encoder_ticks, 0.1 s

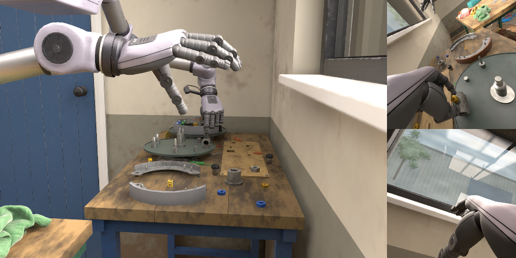R joints -37 8 140 6 -20 19, 380 -255 310, 70 26 -67, 71 -17 68, 96, tips 15 -12 123, 26 105 124, 5 106 125, -16 106 122, -40 102 103. L joints -12 51 92 87 -72 -82, 333 452 89, -1 1 -100, -26 96 1, 12, tips 15 -28 124, 22 -66 126, 5 -43 74, -11 -40 66, -27 -38 59. Torso joints 618. Base. Camera 423 -826 346, -11 98 -19, 99 11 0
1625,2144,3645,2115,1823,2264,96,15,-12,123,26,105,124,5,106,125,-16,106,122,-40,102,103,1915,2627,3100,3039,1229,1117,12,15,-28,124,22,-66,126,5,-43,74,-11,-40,66,-27,-38,59,618,0,0,2048

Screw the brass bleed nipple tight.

1624,2143,3644,2112,1823,2265,96,15,-12,123,26,105,124,5,106,125,-16,106,122,-40,102,103,1762,2691,3205,2990,1533,1441,12,15,-28,124,22,-66,126,5,-44,74,-11,-40,66,-27,-38,60,618,0,0,2048
